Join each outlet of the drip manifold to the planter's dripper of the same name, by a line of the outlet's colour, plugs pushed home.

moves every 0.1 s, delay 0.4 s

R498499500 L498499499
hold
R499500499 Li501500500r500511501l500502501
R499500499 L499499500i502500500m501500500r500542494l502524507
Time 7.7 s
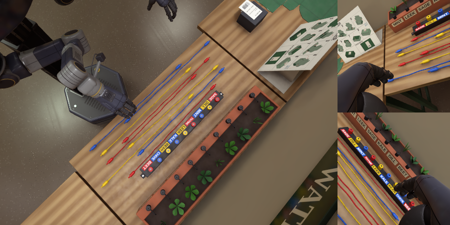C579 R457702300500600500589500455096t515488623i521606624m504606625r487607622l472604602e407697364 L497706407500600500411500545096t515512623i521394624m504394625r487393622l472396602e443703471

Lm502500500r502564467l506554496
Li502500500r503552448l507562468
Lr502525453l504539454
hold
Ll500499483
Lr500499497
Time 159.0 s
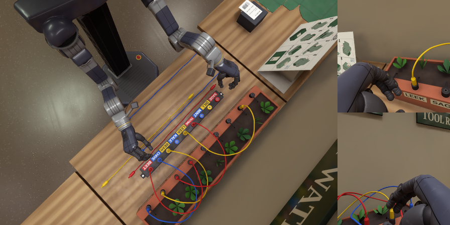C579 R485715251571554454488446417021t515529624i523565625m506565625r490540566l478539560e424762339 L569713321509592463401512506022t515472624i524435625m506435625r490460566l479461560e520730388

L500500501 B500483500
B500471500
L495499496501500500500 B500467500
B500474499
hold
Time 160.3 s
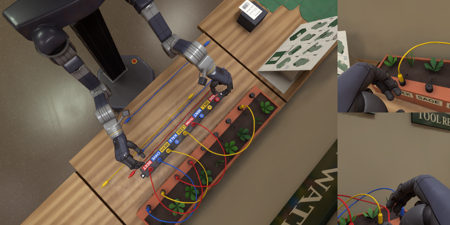C579 R476714242571554454488445417021t515529624i523565625m506565625r490540566l478539560e415762330 L561713313509592463401511506022t515472624i524435625m506435625r490460566l479461560e511730378

hold
R490499494498497503500 L493503504502504499500
R478500485496494506500 L485507507506508498500
R465503477495490512500 L478512511509512498500
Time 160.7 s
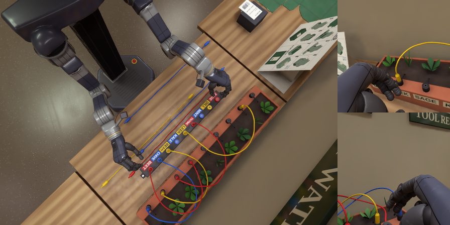C579 R475715241571554454488446417021t515529624i523565625m506565625r490540566l478539560e415762330 L560713312509593463401512506022t515472624i524435625m506435625r490460566l479461560e510730378

R457506472495487517500 L474518514511516498500
R456509472497486521500 L474521514512517497500
R459512475499487524500 L476523513512516497500
R463514479501488525500 L480524512511515498500
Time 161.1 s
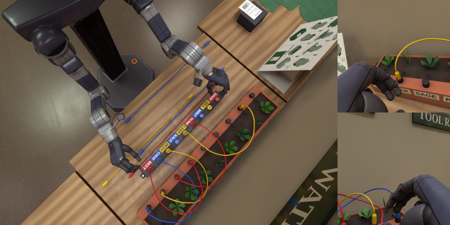C579 R469715237570558457497442419021t515529624i523565625m506565625r490540566l478539560e410761324 L556715314508594468402513515022t515472624i524435625m506435625r490460566l479461560e510733380

R467516482503490525500 L484523511510514498500
R472517484505491526500 L487522509509513498500
R475518486506492526500 L489522507508512498500
R476522487506493526500 L490524506508511499500
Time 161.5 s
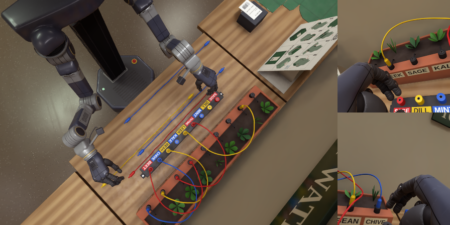C579 R449721225554578468533445423021t515529624i523565625m506565625r490540566l478539560e402754309 L545725320507598484410513541022t515472624i524435625m506435625r490460566l479461560e508742386

R477529487506493525500 L492527506507510499500
R478538488505495520500 L493532505505508499500
R481544490504497514500 L494535504504505499500
R488540495502499507500 L496529504
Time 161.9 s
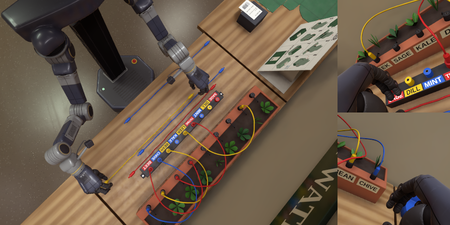C579 R435731218524595481560471426021t515529624i523565625m506565625r490540566l478539560e396743297 L539736324508600496420509559022t515472624i524435625m506435625r490460566l479461560e505748391

R495529499 L499521503
R499514501 L500511502
R500503502
hold
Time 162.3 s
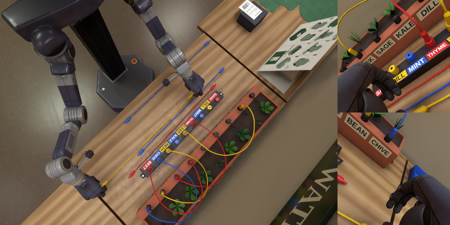C579 R425748214498600491570495429021t515529624i523565625m506565625r490540566l478539560e393743297 L536750326510599503427505568022t515472624i524435625m506435625r490460566l479461560e500755398

hold
hold
hold
R500498501
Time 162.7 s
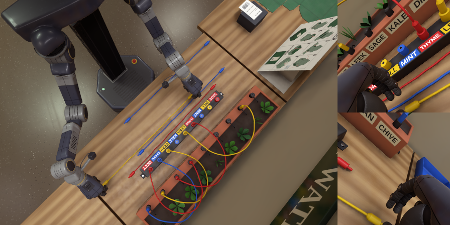C579 R425754213498599490570495429021t515529624i523565625m506565625r490540566l478539560e393745299 L536754326510599503426505568022t515472624i524435625m506435625r490460566l479461560e499756399

R501497501
hold
R500499502
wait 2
R501510501500499500500 L501507501500502500500
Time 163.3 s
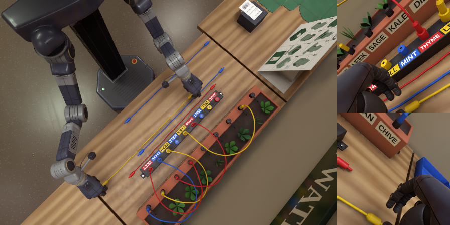C579 R425754213498599490570495429021t515529624i523565625m506565625r490540566l478539560e393745298 L536754326510599503426505568022t515472624i524435625m506435625r490460566l479461560e499756399

R502521501 L501515500500503500500
R502523501500499500500 L501519500
R502519502499499500500 L500519501499502500500
R501515502499499500500 L500516501
R500510502 L500511501
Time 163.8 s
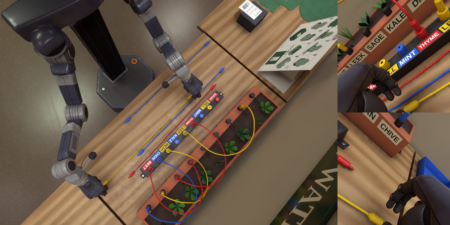C579 R425759213498600491571495430021t515529624i523565625m506565625r490540566l478539560e393747300 L536758326510599503428505569022t515472624i524435625m506435625r490460566l479461560e498757401

R500506501 L500507501
R500503501 L500503502
L498501503
L496501505
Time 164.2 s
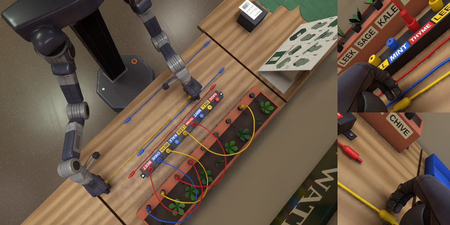C579 R426766214498599490572495431021t515529624i523565625m506565625r490540566l478539560e393749303 L536765326510600502429505570022t515472624i524435625m506435625r490460566l479461560e495760404

L495501505
L497501504
R500500501 L498502502
L499502501
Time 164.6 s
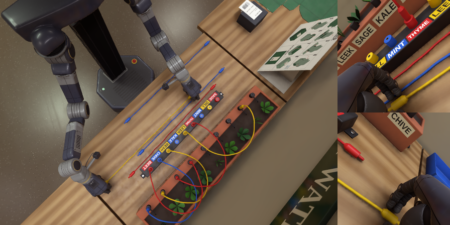C579 R426767213498599490572494430021t515529624i523565625m506565625r490540566l478539560e393750303 L536766326510600502429506570022t515472624i524435625m506435625r490460566l479461560e494761406

L500501501
hold
Rt500504500i500496500m500496500 Lt500495500i500504500m500505500
hold
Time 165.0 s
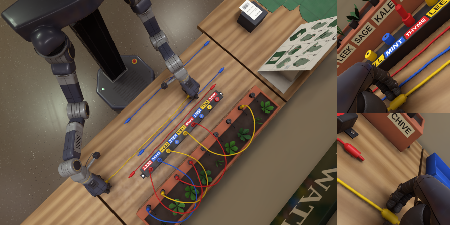C579 R426767213498599490572495430021t515529624i523565625m506565625r490540566l478539560e393750303 L535767327510600502429506570022t515472624i524435625m506435625r490460566l479461560e493762406

Ri500496500m500496500 Lt500495500i500505500m500505500
Rt500504500i500496500m500496500 Lt500495500i500505500m500505500
Rt500504500i500496500m500496500 Lt500495500i500505500m500505500
Rt500505500i500496500m500495500 L500501501t500499500i500499500m500506500
Rt501504499i500499500m500499500 Lt501492497i499503498m500503498r500500499l500500499
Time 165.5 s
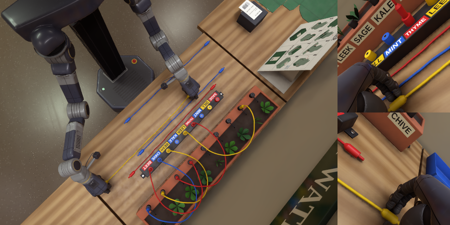C579 R426767213498599490572495430015t515531624i523561625m506561625r490540566l478539560e393750303 L535767327510600502429506570015t515468625i524438625m506439626r490460566l479461560e493762406

Rt501512496i499496498m500496498r500500498l501500498 Lt502484494i498507497m500506496r500500497l500500497
Rt502519493i498493497m499493496r500500497 Lt502477492i498511497m499508495
Rt502520492i498491496m499492495l501500497 Lt502479492r500500497l501500497
Rt502520493i499490497m499491496r500500497 Lt502480493r500500497l501499498
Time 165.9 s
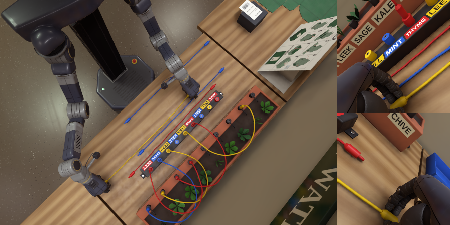C579 R426767213498599490572495431011t515532625i524559626m506558626r490540566l478539560e393750303 L535767327510599502429506570012t515468625i524440626m506442627r490460566l479461560e494762406

Rr500500497l501500498 Li498510496m500509495l501499498
Rr500500497l500500498 Lr500500497l500500498
Rr500500497l500500498 Lr500500497l500500498
hold
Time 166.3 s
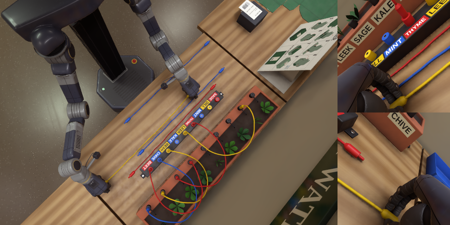C579 R426767213498599490572495431009t515534624i523559625m506558625r490540564l479539557e393750303 L535767327510600502429506570009t515465624i524441626m505442625r490460563l479461556e493762406

R501494501i498490496m500491496r500501497l500501498 L500495501r500499497l500499498
R502482502 L499487500
R504466502 L499474498e514490489
R506452503500501499500r500501498l500501498 L499462497498499499500r499499499l500499499
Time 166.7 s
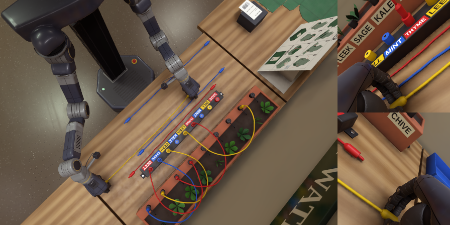C579 R426767213498599490572494430009t515534624i524558625m506558625r490540560l479539555e393750303 L535767327510600502429506570009t515466624i523441625m506442625r491460559l479460554e493762407

R509444504500503497500 L500456498495497499500
R510442504500506494500 L500455498491496499500
R512442504500510490500r499501499l500501499 L501455497487494499500m499509496r500499499l500500499
R514442504501514486500 L503455498482491500500
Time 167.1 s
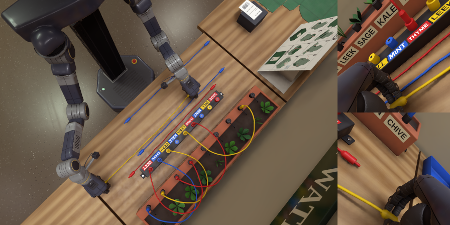C579 R427757214498599490572494430009t515534624i524558625m507558625r490541558l479540553e394745298 L534759326510599502429506570009t515466624i523441625m506442625r491459557l479459552e498758402

R518444504501516485500e512481489 L504455498479490501500
R521446504501516484500 L506456498479489501500
R527449504502516483500 L508457497479488502500
R533453504502516483500 L510458496479488503500
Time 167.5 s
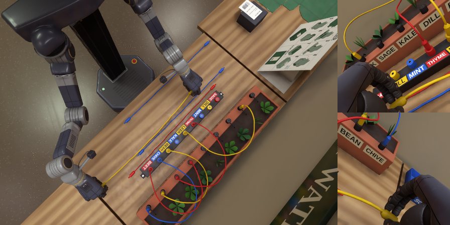C579 R432732215509599489561486422009t515534624i524558625m507558625r490542556l478542551e398736292 L535739324512598486424518562009t515466624i523441625m506442625r490458556l478458551e501753396

R540462504502516484500 L514460495480488504500
R548471504502516483500 L519462495481487504500
R553481506502515483500 L524466494481487504500
R555489509501514483500 L530471493481488504500
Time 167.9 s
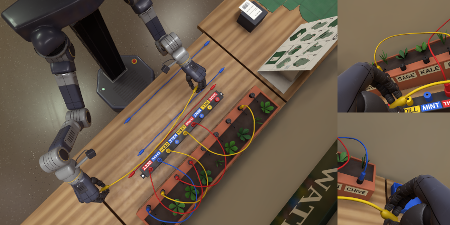C579 R444708215530594487535476410009t515534624i524558625m507558625r490542556l478542551e407728288 L538719321514589457414532540009t515466624i523441625m505442625r490457556l478458551e503749391

R555494513501514483500 L535478492481488504500e505492496
R554499518502513482500 L539486492482487504500e504495498
R553503523501511482500 L541493491482487504500e501498498
R551507527501509481500 L541498490482487503500e499499498
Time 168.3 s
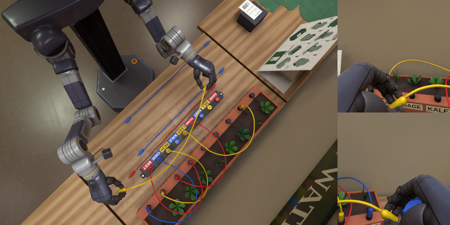C579 R466697217550585480506473404009t515534624i524558625m507558625r490542556l478542551e420726292 L547703317518575436407533512009t515466624i523441625m505442625r490457556l478458551e504744385

R549510530501508480500 L533510490482487502500
R546513532501506480500 L519528491482488502500
R544515534500504479500 L502540493482489501500
R543517534500502478500 L489544497482489500500
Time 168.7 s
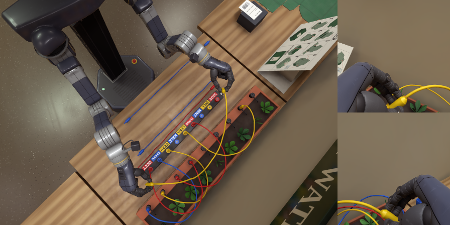C579 R492697224566569471482477404009t515534624i524558625m507558625r490542556l478542551e432731302 L566697311527557422405526486009t515466624i523441625m505442625r490457556l478458551e505742384

R543519534501500478500t503519493r500501500e502519526 L481544501482490500500
R542521533501498478500 L478543503483492500500t501481493r500499500
R543525530501496480500 L478542503486494499500
R543529526501496484500 L480542503489495499500
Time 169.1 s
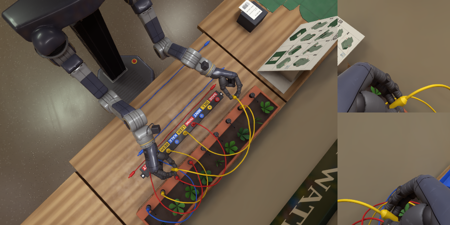C579 R514702238582546465468485406009t515534624i524558625m507558625r490542556l478542551e437741316 L572709307540536416408516463009t515466624i523441625m505442625r490457556l478458551e495753389

R537535519501497489500 L483543503492497499500
R526545511500498494500 L487543503495498500500
R515544504500499497500 L491537503
R506535501 L495527501499500500500
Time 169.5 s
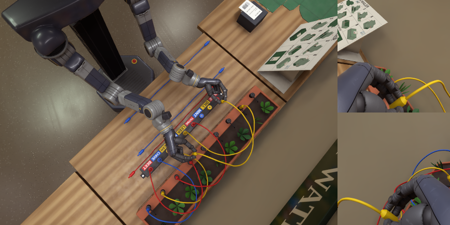C579 R534712251593519469469496405009t515534624i524558625m507558625r490543556l478542551e438747326 L564728308550516415413507451009t514465624i523441625m505442625r490457556l478458551e482762399

R500522501 L498516501
L499506501
hold
R499498500
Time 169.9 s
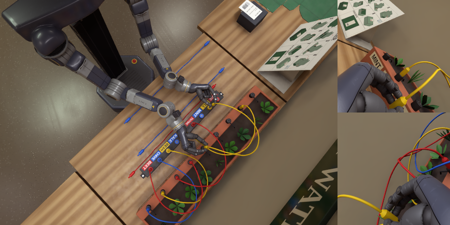C579 R545730255595512471471498404009t515534624i524558625m507558625r490543556l478542551e438749330 L559745309552511415415503448009t514465624i523441625m505442625r490457556l478458551e478766406

hold
hold
hold
hold
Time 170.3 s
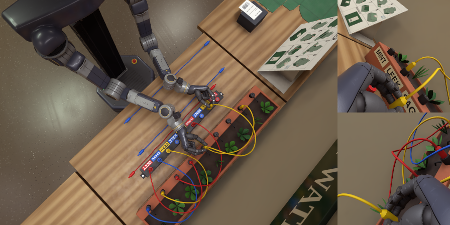C579 R545734255595511471471498404009t515534624i524558625m507558625r490543556l478542551e437749330 L559748309552510415414503448009t514465624i523441625m505442625r490457556l478458551e478766406

R497498500 L499499500
R497499499
hold
hold
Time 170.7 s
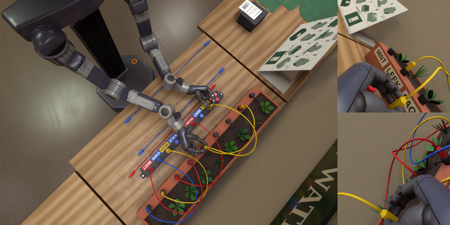C579 R545734255595512471471498404009t515534624i524558625m507558625r490543556l478542551e437749330 L559748309552510415414503448009t514465624i523441625m505442625r490457556l478458551e478766406

hold
hold
R499501502500500499500 L499500501
R499503502 L498502501
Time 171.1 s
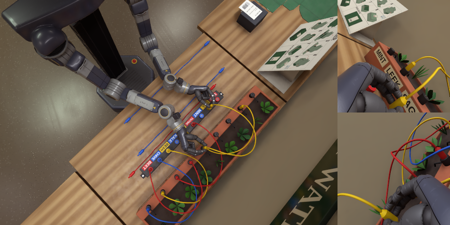C579 R545734255595512471471498404009t515534624i524558625m507558625r490543556l478542551e437750330 L559748309552510415414503448009t514465624i523441625m505442625r490457556l478458551e478766406

R499504501 L498503501
R499503501 L499503501499500501500
R499503501501500500500 L500503501
R499503501 L499503501500500500500
R499503501 L499503501
R499503501 L499503500
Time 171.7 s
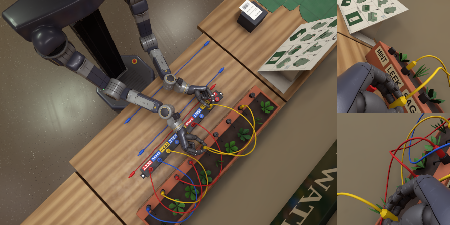C579 R545735255595511471471499404009t515534624i524558625m507558625r490543556l478542551e437750330 L558749309552510415414503448009t514465624i523441625m505442625r490457556l478458551e478766406

hold
hold
hold
L500500500
